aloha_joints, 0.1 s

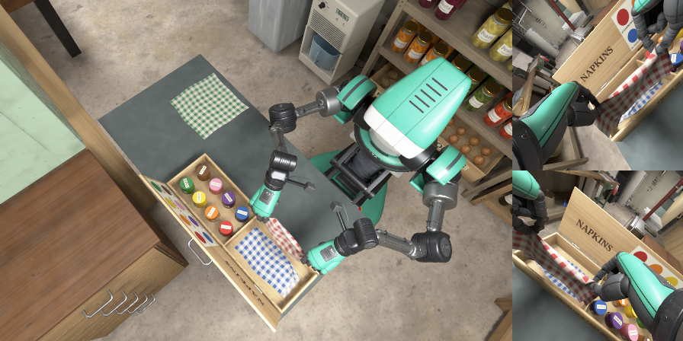R joints 108 24 -50 75 62 -91 32, 677 -86 225, 1 15 -99, 98 20 4, 0, tips 16 39 124, 17 54 125, 6 44 67, -10 42 59, -21 41 53. L joints 114 28 -59 78 67 -90 29, 666 98 225, 4 -2 -100, -97 26 -4, 0, tips 16 -53 121, 16 -67 124, 6 -45 63, -10 -43 56, -22 -42 51. Torso joints 112. Base. Camera 915 39 1264, -29 -24 -93, -73 68 5
[1.994, 0.486, -1.034, 1.354, 1.166, -1.572, 0.510, 0.00, 0.016, -0.053, 0.121, 0.016, -0.067, 0.124, 0.006, -0.045, 0.063, -0.010, -0.043, 0.056, -0.022, -0.042, 0.051, 1.893, 0.418, -0.867, 1.303, 1.082, -1.592, 0.554, 0.00, 0.016, 0.039, 0.124, 0.017, 0.054, 0.125, 0.006, 0.044, 0.067, -0.010, 0.042, 0.059, -0.021, 0.041, 0.053, 0.112, 0.000, 0.000, 0.000]

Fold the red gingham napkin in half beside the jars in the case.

[1.978, 0.517, -1.061, 1.399, 1.155, -1.520, 0.529, 0.00, 0.017, -0.060, 0.118, 0.017, -0.057, 0.122, 0.006, -0.045, 0.063, -0.010, -0.043, 0.055, -0.021, -0.041, 0.051, 1.869, 0.454, -0.895, 1.355, 1.083, -1.543, 0.575, 0.00, 0.016, 0.043, 0.123, 0.017, 0.050, 0.124, 0.006, 0.044, 0.066, -0.010, 0.042, 0.058, -0.021, 0.041, 0.054, 0.110, 0.000, 0.000, 0.000]
